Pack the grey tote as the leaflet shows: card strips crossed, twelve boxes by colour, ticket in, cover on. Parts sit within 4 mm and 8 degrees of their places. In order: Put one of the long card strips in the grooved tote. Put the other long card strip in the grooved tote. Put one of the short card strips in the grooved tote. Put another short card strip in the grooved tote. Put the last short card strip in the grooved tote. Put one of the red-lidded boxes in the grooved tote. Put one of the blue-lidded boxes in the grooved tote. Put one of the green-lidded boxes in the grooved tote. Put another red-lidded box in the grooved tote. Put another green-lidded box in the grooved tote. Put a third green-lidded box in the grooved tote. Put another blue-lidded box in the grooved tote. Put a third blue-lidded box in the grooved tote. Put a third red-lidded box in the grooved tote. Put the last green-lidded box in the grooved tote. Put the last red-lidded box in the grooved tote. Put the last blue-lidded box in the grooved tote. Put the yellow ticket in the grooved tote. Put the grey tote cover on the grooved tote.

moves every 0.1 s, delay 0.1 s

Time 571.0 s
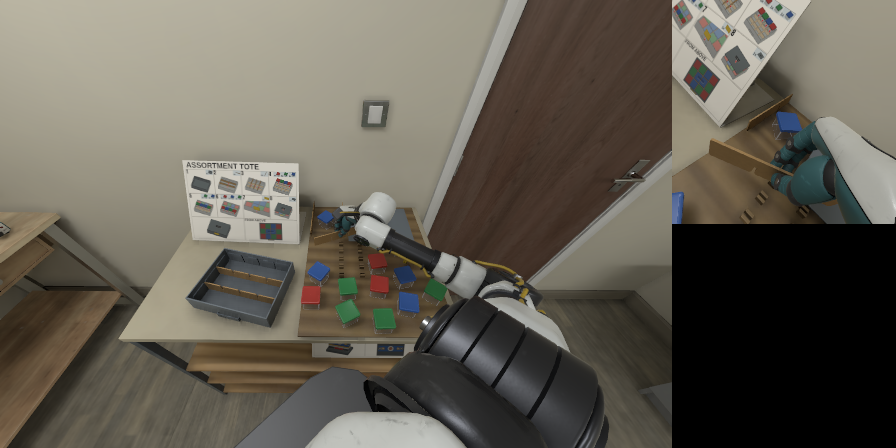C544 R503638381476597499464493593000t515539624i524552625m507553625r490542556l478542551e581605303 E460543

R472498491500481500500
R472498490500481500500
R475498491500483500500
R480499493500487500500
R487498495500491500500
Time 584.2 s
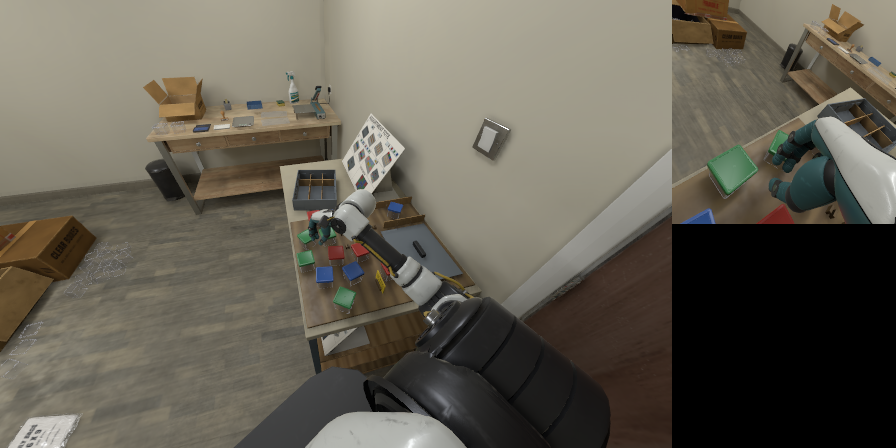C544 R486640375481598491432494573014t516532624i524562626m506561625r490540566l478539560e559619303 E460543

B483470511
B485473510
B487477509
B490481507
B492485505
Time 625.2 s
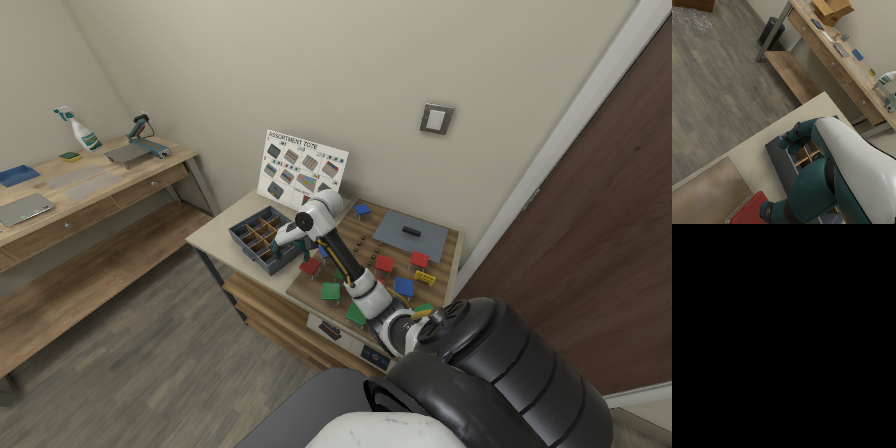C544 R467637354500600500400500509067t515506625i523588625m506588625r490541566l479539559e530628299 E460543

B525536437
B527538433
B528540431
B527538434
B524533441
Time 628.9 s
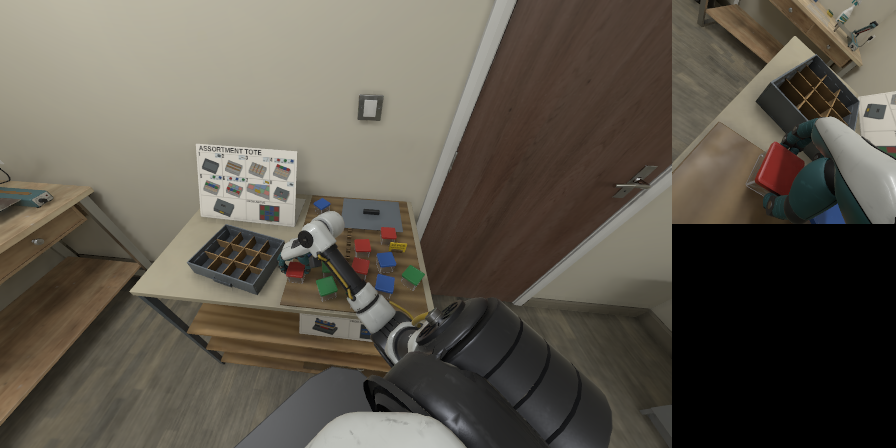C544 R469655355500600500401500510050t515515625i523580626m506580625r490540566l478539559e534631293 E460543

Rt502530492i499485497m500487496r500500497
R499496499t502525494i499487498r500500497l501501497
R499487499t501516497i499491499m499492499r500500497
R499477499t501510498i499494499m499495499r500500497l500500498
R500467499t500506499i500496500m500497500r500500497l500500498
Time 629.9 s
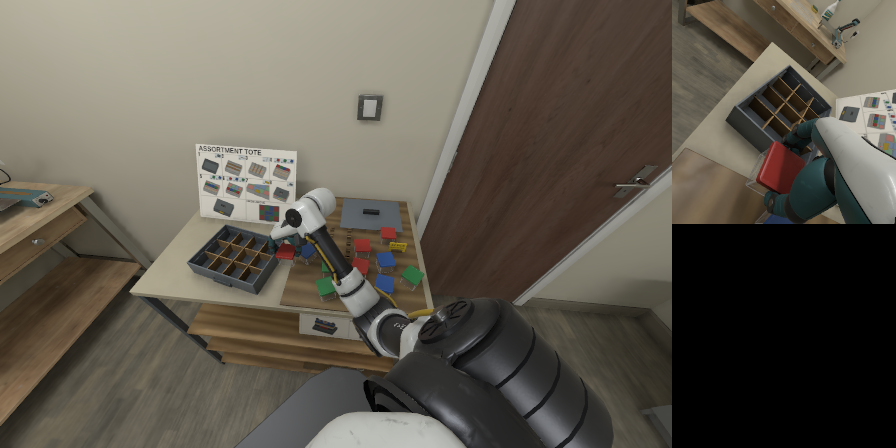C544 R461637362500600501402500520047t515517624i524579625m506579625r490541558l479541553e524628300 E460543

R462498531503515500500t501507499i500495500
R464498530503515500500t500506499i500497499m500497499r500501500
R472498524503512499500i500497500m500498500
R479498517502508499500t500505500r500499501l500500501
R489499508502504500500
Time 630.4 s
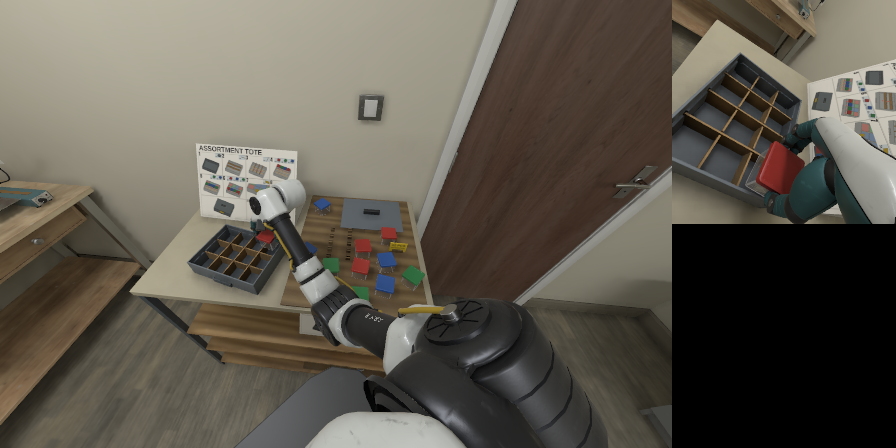C544 R445637377502600504410500543046t515517624i524579625m506578625r490542558l478541553e502620302 E460543

Rt500504500r500499501
R500499499i499498500m500498500r500500502l501499501
Rt500503500m500499500l501499502
R500500499t500502500i500499500r500500502
R501505500498501502500r500499502l500499502
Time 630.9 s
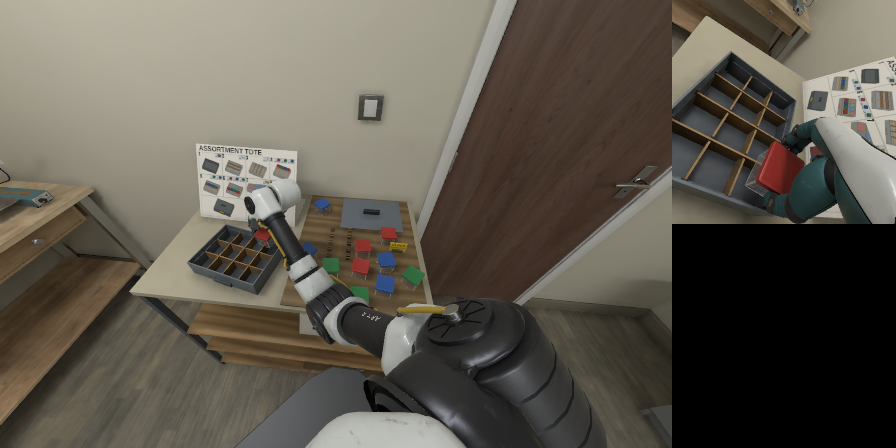C544 R443637378502600505411499545047t515516625i523579626m506579626r490541560l479540555e499618303 E460543

R503512501497501503500r500499502
R502517500498501502500l500500502
R501519499t501503499
R500515498
R500511498501500500500
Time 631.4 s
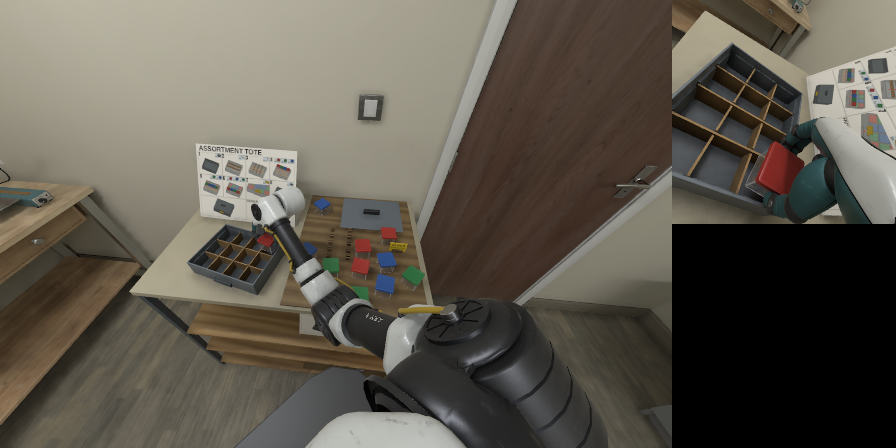C544 R443645379499600502411498546048t515516624i524579626m506579626r490540563l479540557e502620302 E460543

R500506497503500498500t500505500i499497499m500498499l500500499
R500501496504500497500t500507500m500497499r500501498l500500498
R500499497503500498500i500496499
R500499498r500500497l501501498
Ri500497500r499501498l501501498
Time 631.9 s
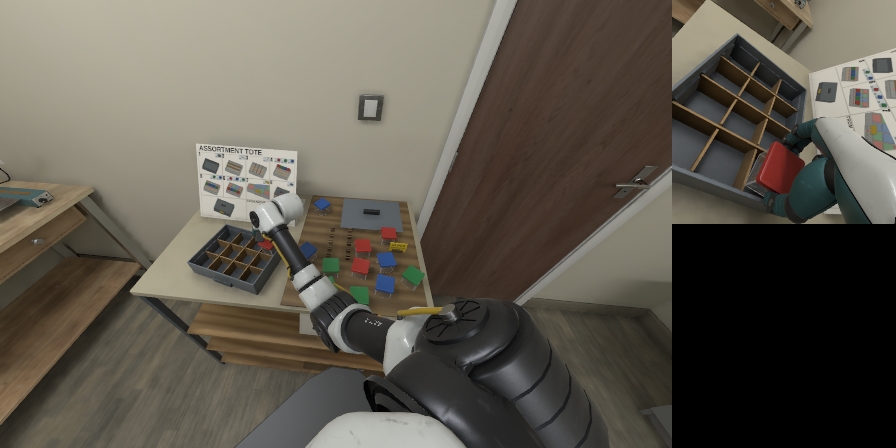C544 R443648379502600506411499546046t515517625i524578625m507578625r490541561l478540556e502621300 E460543

Rt501505499
Rt501503500i500498500m500498500
Rt500501500i500499500m500499500r500499500
Rt500499500i500501500m500501500r501499501l500500501
Rt500497500i500503500m500503500
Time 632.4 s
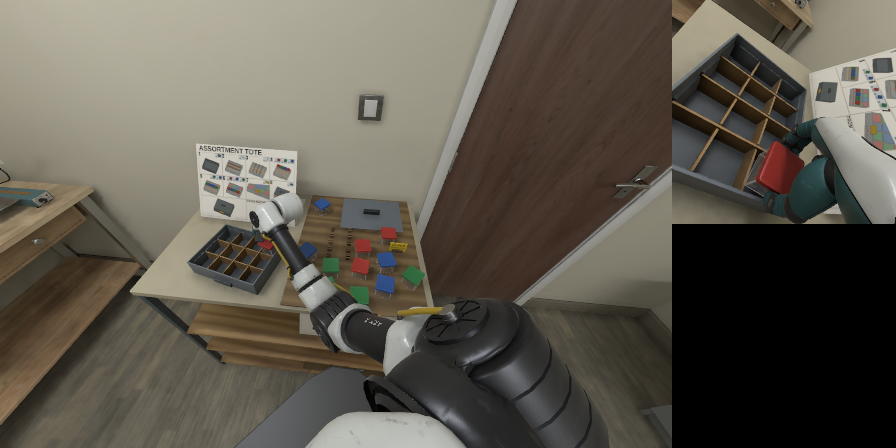C544 R443648378502600506411499546047t516517624i524579625m507579625r490541559l479541554e501621300 E460543

Rt500495500i500505500m500505500
hold
Rt500496500i500502500m500502500
Rt500497500i500499500
R500497499t500498500i500499500
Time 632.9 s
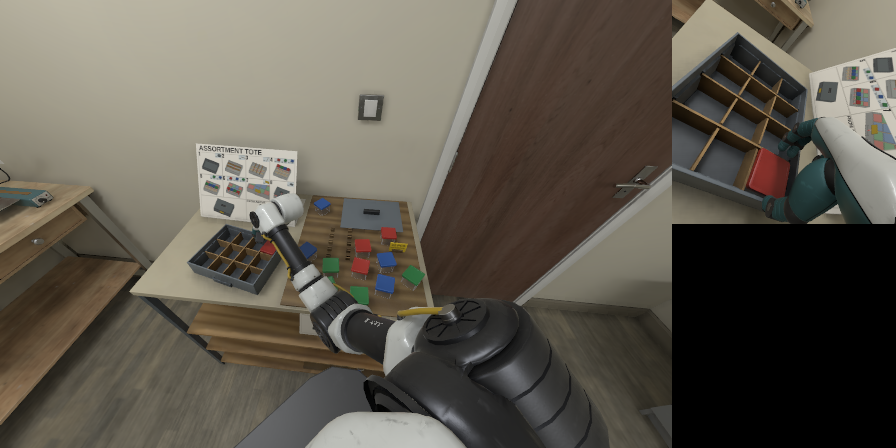C544 R444648378502600506411499546057t515512624i524584625m507584625r491541560l478541555e502622300 E460543

R500491499r500500502l500500502
R500485498
R499481498r499500502
R499481498r499500502l500500502
R500487499
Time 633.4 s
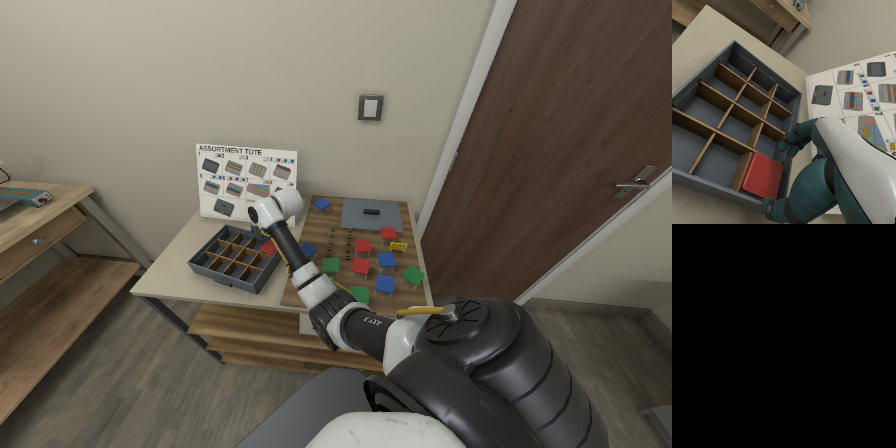C544 R443642378502600506411499546058t515510624i524583625m507584625r490541562l478541557e501621300 E460543

R500494499r500500502
Rr500500502l500499501
hold
R501498498t500495500i500505500m500504500
R510496498500502500500l501499500
R522494497499504500500
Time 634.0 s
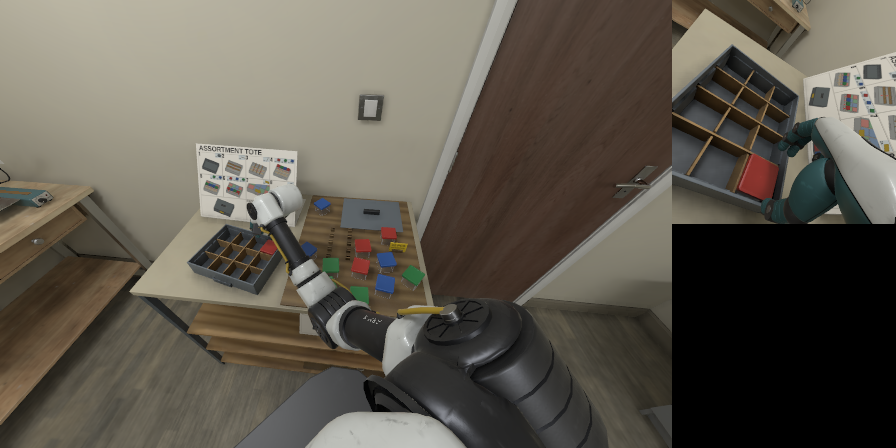C544 R444640378502600506411499546063t515508624i524586625m507586625r490541565l478540559e501620301 E460543

R536493496498507501500l501500501
R546494495498509501500
R550494494497510501500
R547495494497509501500r500499501
R538495495497508501500
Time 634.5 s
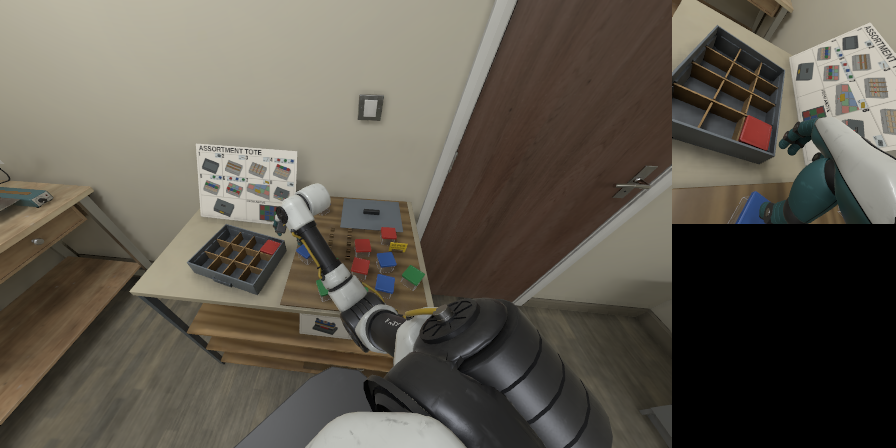C544 R465638376501600502419499559067t515506624i524588625m507587625r490541566l479540560e517626301 E460543

R527496496498505500500
R514497498499503500500
hold
R500498499
hold
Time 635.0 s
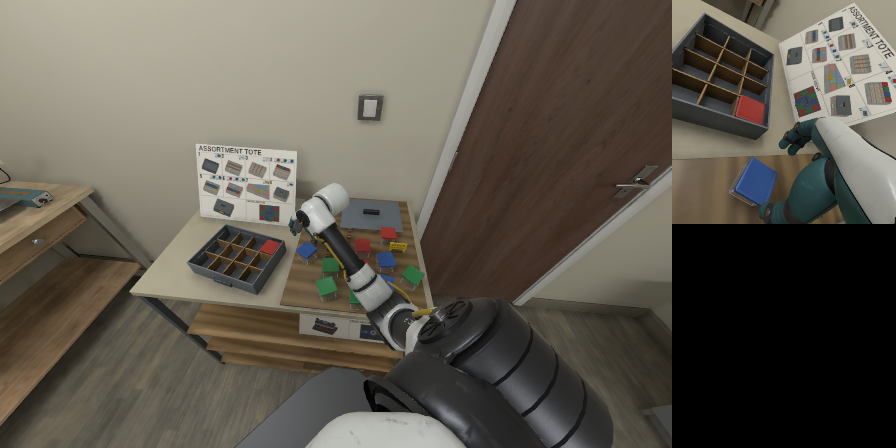C544 R475637375500600500423500564067t515505624i524588625m507587625r490540567l479539560e532626302 E460543

R500500499
R500507499
R500515499
R500521498
R500524498
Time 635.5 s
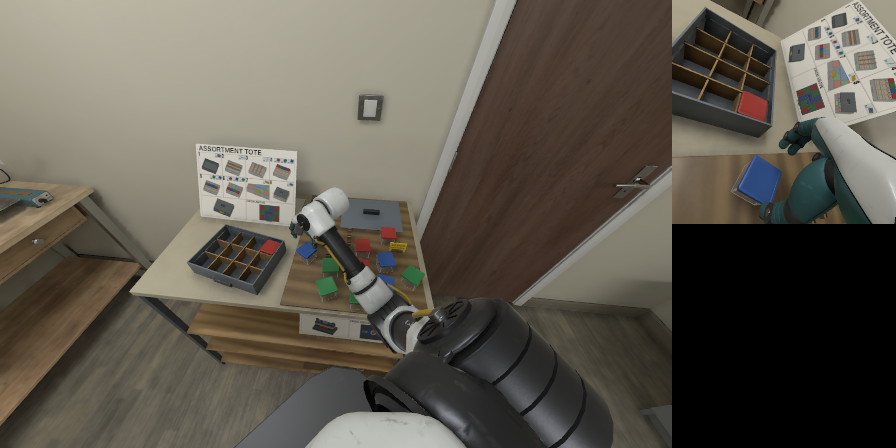C544 R475642375500600500423500564067t515505624i524588625m507587625r490540567l479539560e533627301 E460543

R500523499
R500521499
R500517499
R500512498
R499506498
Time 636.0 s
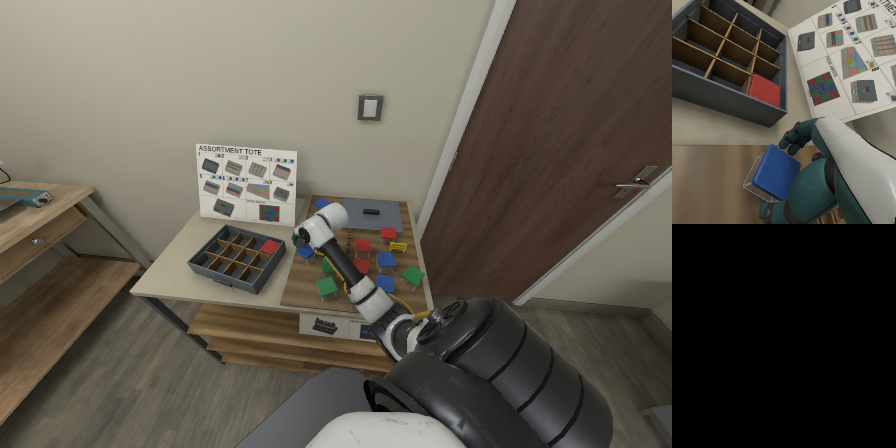C544 R475653375500600500423500564067t515505624i524588625m507587625r490540567l479539560e534629297 E460543

hold
hold
hold
Rt500511500i500489500m500490500
Rt500510500i500495500m500495499r500500499l500500499
Rt500503500i500497500m500497500
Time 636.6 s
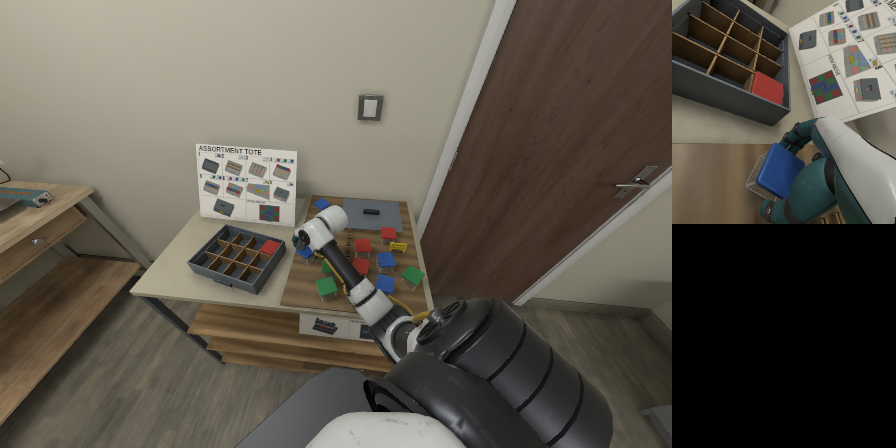C544 R475655375500600500423500564056t515511625i524582625m507582625r490540567l479539560e534630296 E460543

R500498499t500503500i500496500m500496500
Rt500511499i499493500m499494500
Rt502527494i499486498m499487497r500500497l500500498
Rt500503500i500498500m500498500r500501500l500499500
Rt500508499i500494499m500494499r500501499l500500499
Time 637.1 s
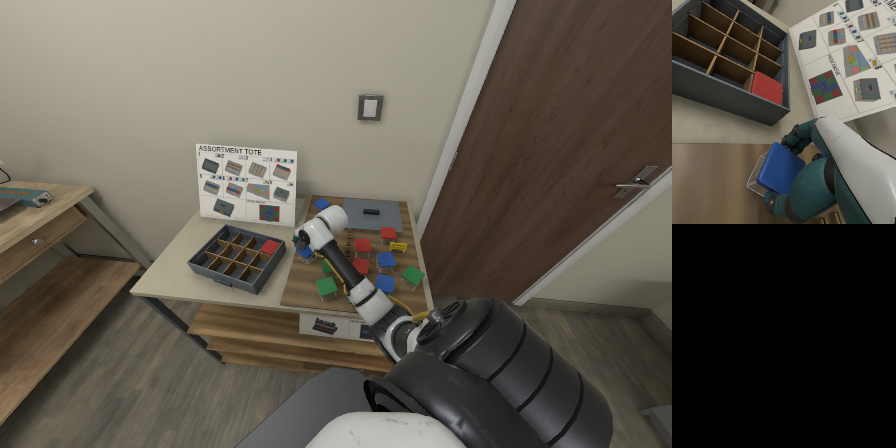C544 R475654375500600500423500564045t515518624i524578625m506578625r490540564l478539558e534630296 E460543

R500492499t501511498i499493499r500500497l501501497
R500482499t501509499i499494500m500495499r500500497l501501497
R499470499t500506499i500497500m500497499r500500497l501501498
R498462499t500503500i500498500m500498500r500500497l500500498
R488463501500498500500t500502500m500499500l500500498
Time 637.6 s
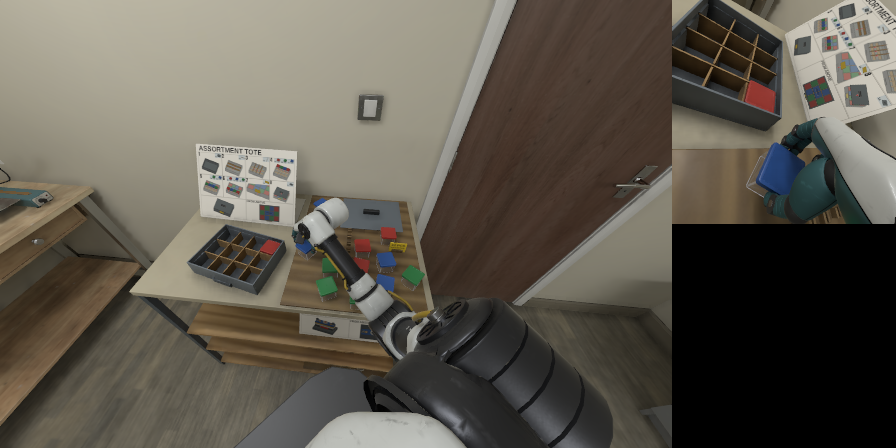C544 R475646375500600500423500564047t515516624i524578626m506578625r490540561l479540555e534629298 E460543

R472474504500496499500t500502500r500501498
R457486506501494499500r500501500
R450493507502493499500t500504500
R449497507502493499500
R450498507502493500500t500507499i500496499m500496499r500501500
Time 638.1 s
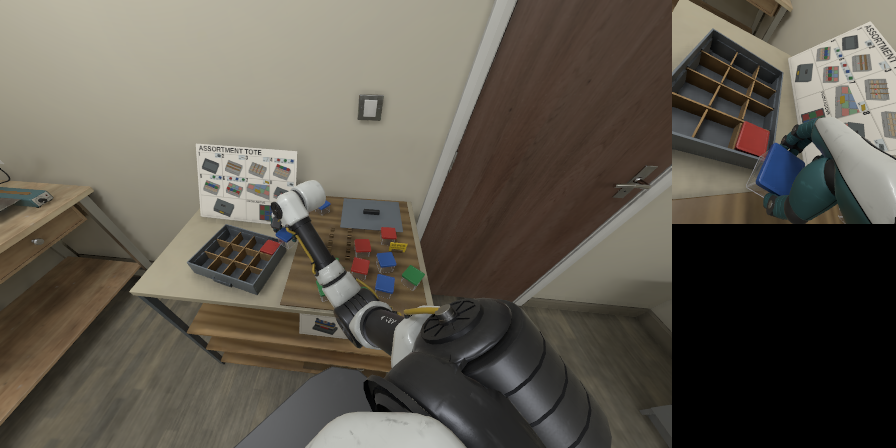C544 R457637378501600502418500557048t515515624i524578626m506578625r490541559l479540554e514624303 E460543

R451498507502493500500r500501499
R451498507502493500500t501506499
R456498506502494499500
R466498504502496500500
R479498502502497500500t500507499l500501500
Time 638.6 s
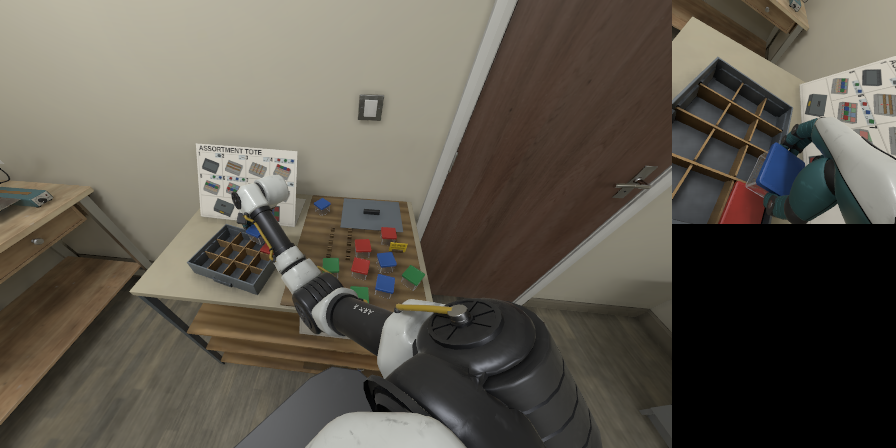C544 R433637383502600504412500547047t515516624i524577625m506577625r490542559l479540553e493612305 E460543

R492498500l500501499
Rt500507500
Rr500500499
R500498499
R500502500499500501500
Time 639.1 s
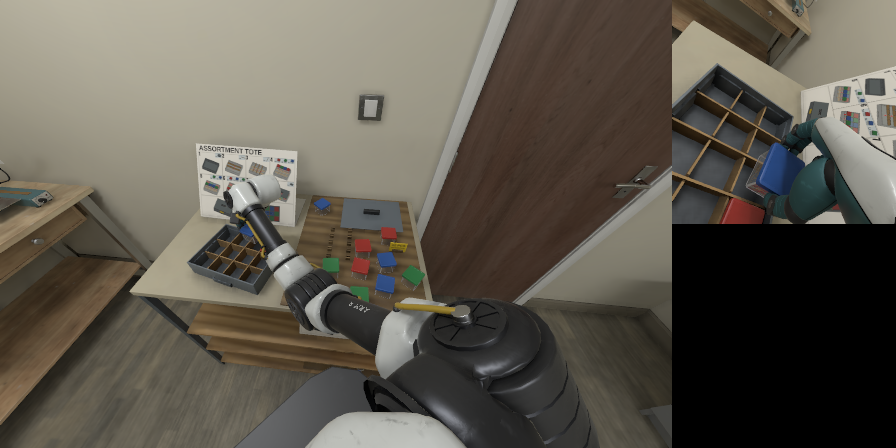C544 R429637383502600505411500545047t515516624i524577625m506577625r490542558l478541553e489609306 E460543

R500509501498500503500t501505499
R501516500498501503500i500497500m500498499r500500501l500500501
R500519499t500504500m500498500
R500517499t500506500l501499501
R500515498t500508500i499496500m500497500
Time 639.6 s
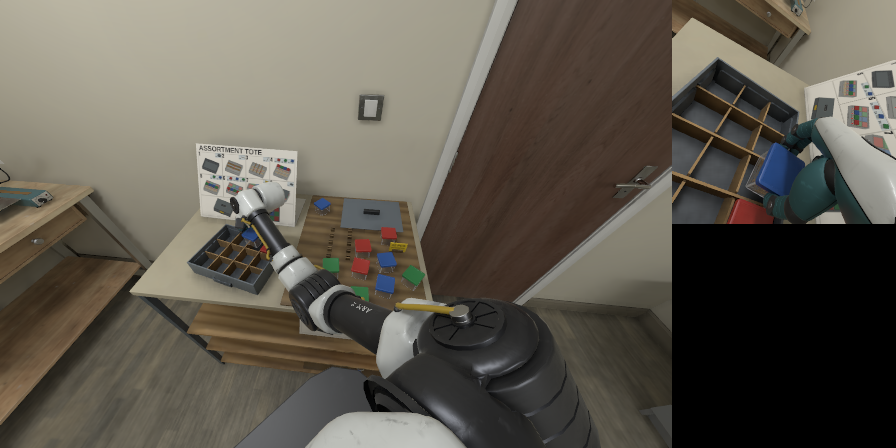C544 R429644384499600503411498546047t515515624i524577625m506577625r490542559l478541553e491611306 E460543

R500511497502500499500t501507499
R500508496504500497500t501505499i499497500
R500504496504500497500t500504500
Rt500503500i500498500m500498500r500500501l500500501
Rr500499502
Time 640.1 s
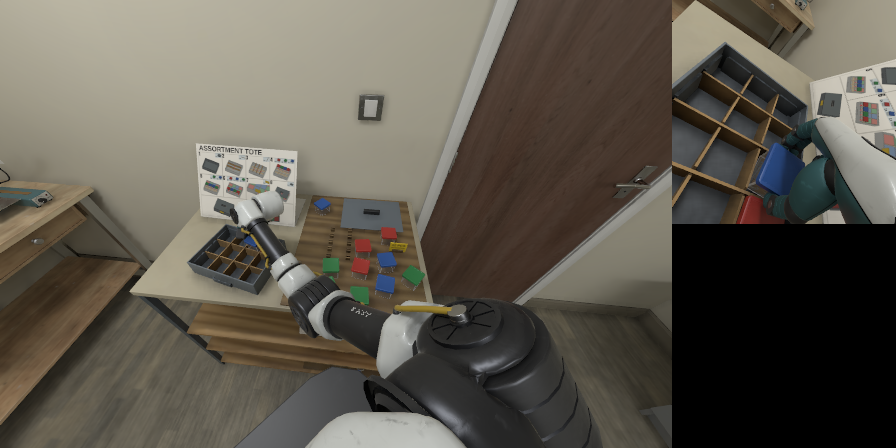C544 R429650383502600507411499546047t515515625i523577625m506577625r490542559l479540554e491612304 E460543

Rm500499500l500500502
Rt500503500r499499502
Rt500501500i500499500m500499500r500500501
Rt500501500i499500500m500499500r500501499l500500499
Rt500498500i500502500m500502500
Rt500496500i500504500m500504500
Rt500495500i500505500m500507500r500499501l500500501
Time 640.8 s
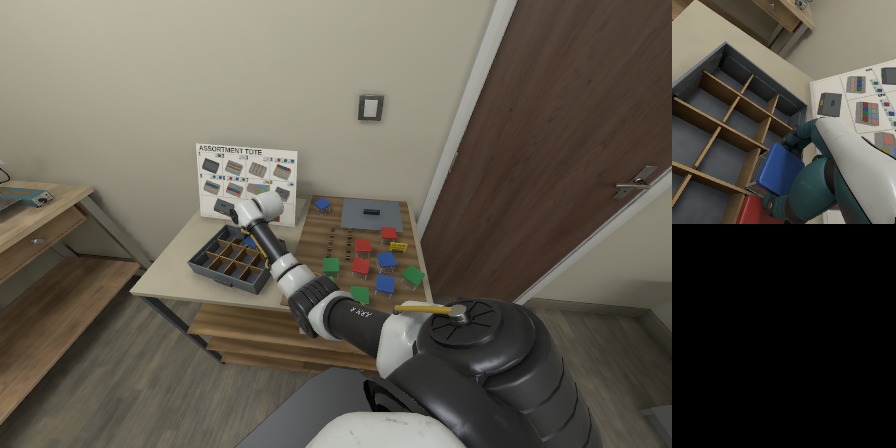C544 R429650383502600507411499546050t515514625i523579626m507579626r490542560l478540555e491613304 E460543

Ri500504500m500505500r500499503
Rt500499500m500502500r500498503l500500502
Rr500499503
R500494499l500500502
R500485499r500500502
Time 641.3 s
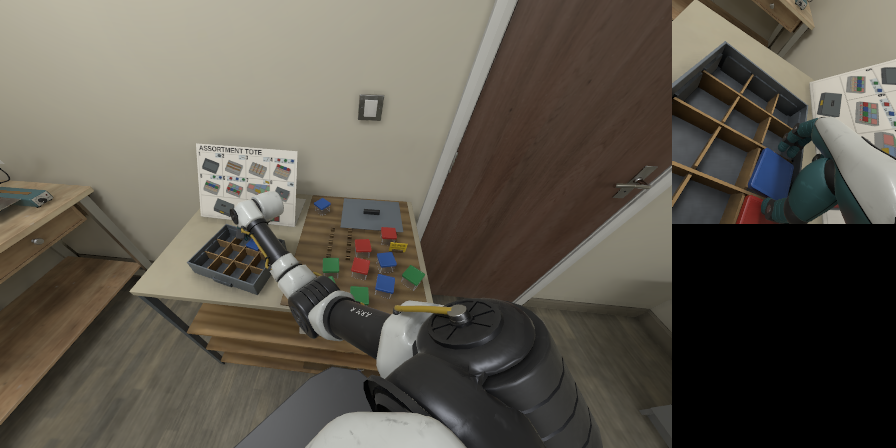C544 R429650383502600507411499546059t515510625i523583626m507584626r490540564l478540557e491613304 E460543

R500478499
R499475498l501499502
R499480498
hold
hold
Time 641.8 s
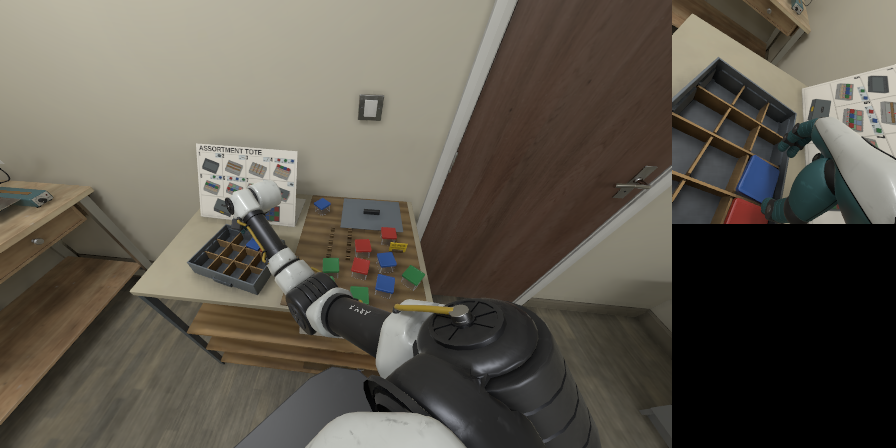C544 R429640383502600507411499546059t515510625i523583626m507584626r490540566l479539559e490611305 E460543

hold
R511497492500496500500t500496500i500504500m500504500
R523496484500491500500
R535497476499487500500
R542497471498485500500
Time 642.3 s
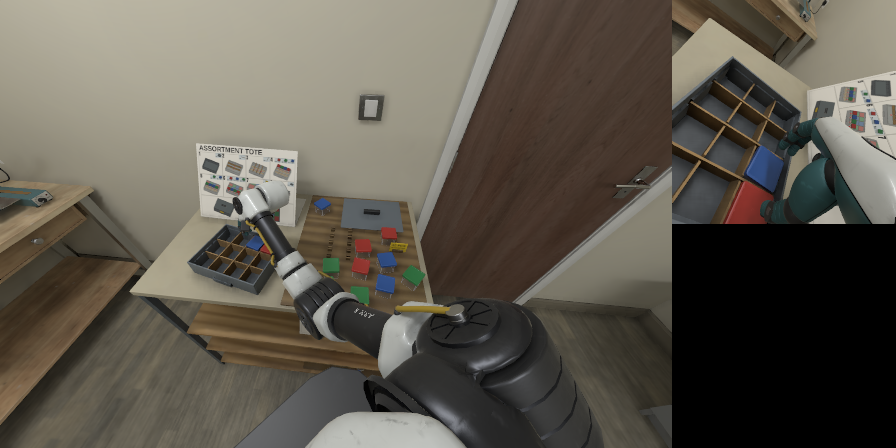C544 R435640379502600507408499538066t515507625i523587626m507587626r490540566l479539560e494614304 E460543

R546496469498484499500
R546496468498483499500
R546497468497482500500
R547497468497482500500
R546496469498483499500
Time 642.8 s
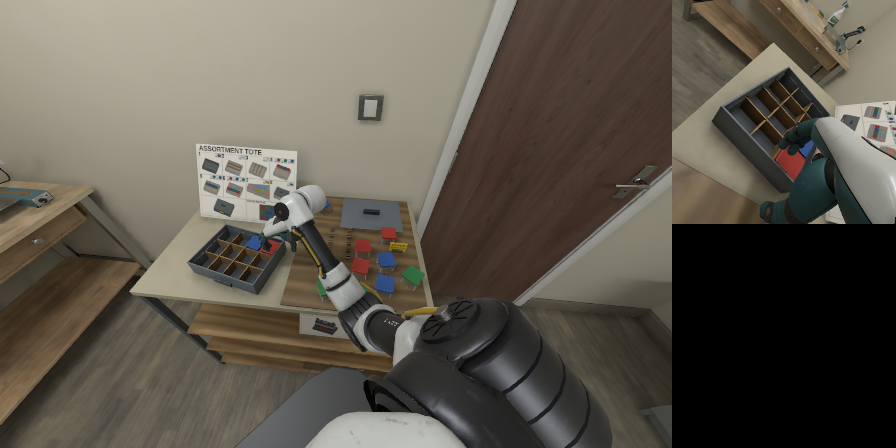C544 R459639364500600505400500509066t515506625i523587626m507588626r490540566l479539560e516625301 E460543

R544496469498484499500
R542497471497484500500
R541497472497485500500
R539497473497485500500
R535497474498486500500
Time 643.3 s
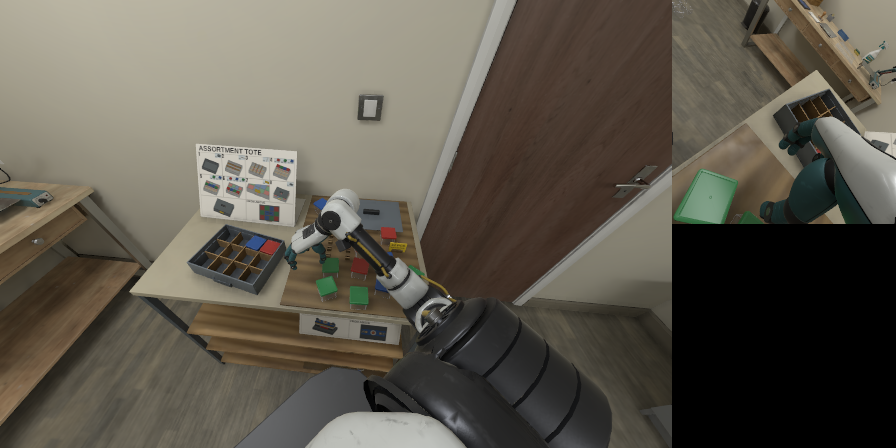C544 R482638349500600503402501481067t515506625i523587626m507588626r490540566l479539560e553622304 E460543

R530497478498489500500
R523497483498491500500
R512498490
R503499496
hold
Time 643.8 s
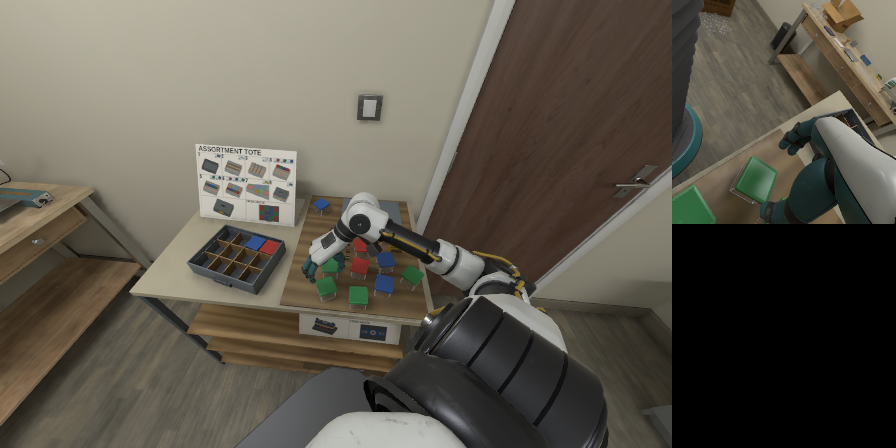C544 R493637340500600501406500465067t515506625i523587626m507588626r490540566l479539560e580602308 E460543

hold
hold
hold
R499507500
R498515500
R497522499
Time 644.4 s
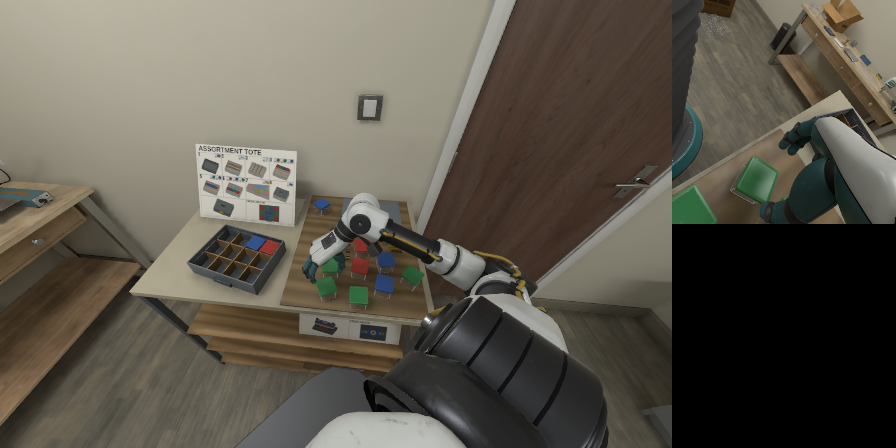C544 R494638340500600500406500465067t515506625i523587626m507588626r490540566l479539560e580602307 E460543

R497524499
R499524499
R499521499
R499517499
R499513499
